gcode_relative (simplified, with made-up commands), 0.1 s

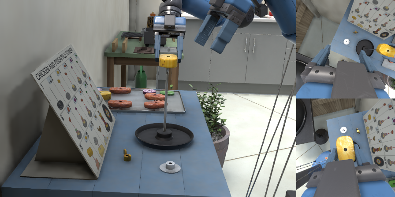R 558 115 263, 11 58 -81, 98 -18 0, 54. L 504 325 339, 46 5 -88, 10 -100 0, 94. Base. Camera 778 1197 474, -14 -94 -30, -99 14 3

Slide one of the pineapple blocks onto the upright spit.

T1 G91 G1 X0.4 Y-0.5 Z-2.2 A0.0 B0.0 C0.0 S52.0
